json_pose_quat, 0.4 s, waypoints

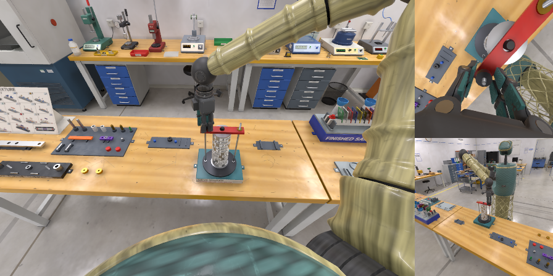R 639 -150 315, -1 0 -100, -100 -8 1, 38. Base. Head -15 46. Camera 128 -22 782, 67 -18 -72, -26 -97 0
{"arm": {"position": [0.639, -0.150, 0.315], "rotation": [0.002, 0.733, -0.680, -0.004], "gripper": 0.038}, "base": [0.000, 0.000, 0.000], "head": [-0.264, 0.806]}

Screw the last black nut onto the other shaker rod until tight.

{"arm": {"position": [0.639, -0.149, 0.322], "rotation": [0.003, 0.724, -0.690, -0.003], "gripper": 0.044}}
